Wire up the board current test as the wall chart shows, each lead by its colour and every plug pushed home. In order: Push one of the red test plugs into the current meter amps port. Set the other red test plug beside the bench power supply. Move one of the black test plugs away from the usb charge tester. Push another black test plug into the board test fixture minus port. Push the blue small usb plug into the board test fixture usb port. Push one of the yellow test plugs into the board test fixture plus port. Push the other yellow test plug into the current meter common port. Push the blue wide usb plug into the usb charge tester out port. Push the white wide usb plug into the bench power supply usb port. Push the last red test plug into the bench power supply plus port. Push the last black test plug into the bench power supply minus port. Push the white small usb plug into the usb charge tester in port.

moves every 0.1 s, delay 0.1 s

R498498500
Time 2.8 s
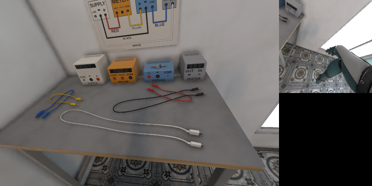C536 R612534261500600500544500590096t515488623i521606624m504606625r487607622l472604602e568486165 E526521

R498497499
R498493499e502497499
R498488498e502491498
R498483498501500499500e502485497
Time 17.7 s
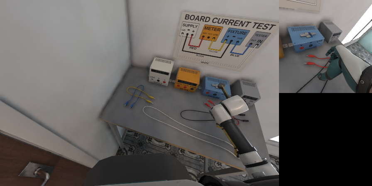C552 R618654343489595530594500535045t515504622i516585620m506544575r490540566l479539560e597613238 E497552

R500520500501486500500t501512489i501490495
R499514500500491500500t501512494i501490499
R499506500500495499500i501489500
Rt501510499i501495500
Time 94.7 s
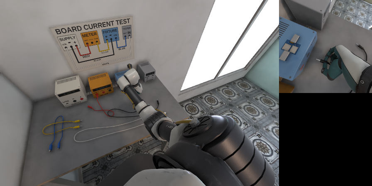C549 R485665398449585512583545532000t518535606i520556608m506545563r490543556l478542551e518621307 E460549

R495499512501499500500t502510495i500490494
R496498509t502508496i500492495
R496497506i502492496
R497498504
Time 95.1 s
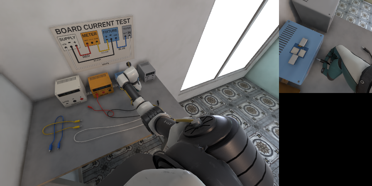C549 R483665403449585512583545534000t518535606i519555608m506545563r490543556l478542551e515617311 E460549

R497498504
R498498504
R498498503
hold
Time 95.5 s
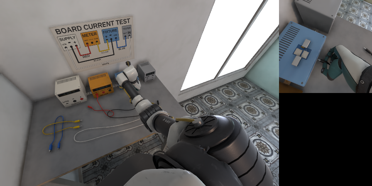C549 R482665406449585512583545534000t518535606i519555608m506545563r490543556l478542551e513615313 E460549

Rt502510495i501491494
Rt502512494i501489493
Rt502513493i502488492
Rt502515492i501486491
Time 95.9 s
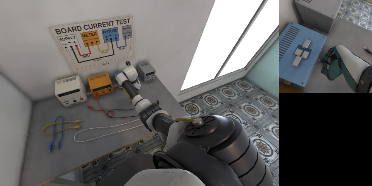C549 R482665406449585512583545534000t518535606i523556608m506545563r490543556l478542551e512614314 E460549

R498496500t502516491i499484488
Rt504517491
Ri503484490
R500498500
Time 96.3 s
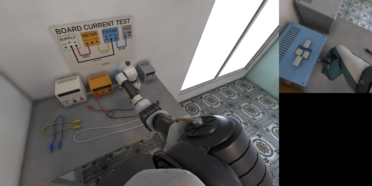C549 R482665406449585512583545534000t517535606i519555608m506545563r490543556l478542551e512614314 E460549

R499498501
hold
R499498501
hold
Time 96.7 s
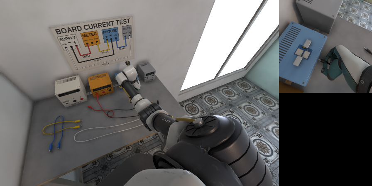C549 R481665406449585512583545534000t517535606i519555608m506545563r490543556l478542551e512614314 E460549

hold
R498497504
R497497508
R495496509
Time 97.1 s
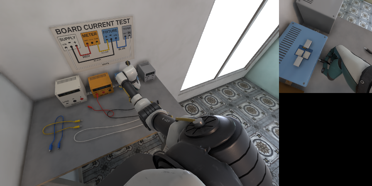C549 R481665407449585512583545534000t517535606i519555608m506545563r490543556l478542551e511614315 E460549

R495496508
R494496509
R493495510
R493496510
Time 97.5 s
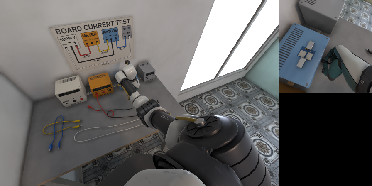C549 R480665410449585512583545534000t516536606i519555608m506545563r490543556l478542551e509611318 E460549

R494496508t503516491
hold
R495496507
R495496507
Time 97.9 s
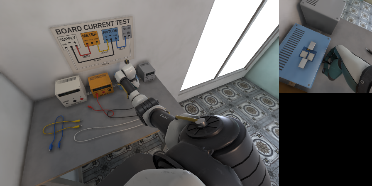C549 R479665411449585512583545533000t514536605i519556608m506545563r490543556l478542551e507609319 E460549

hold
hold
R496496503t503508496i502491495
R497496501t501500500i500499500
R497496501500499500500t500498500i500502500
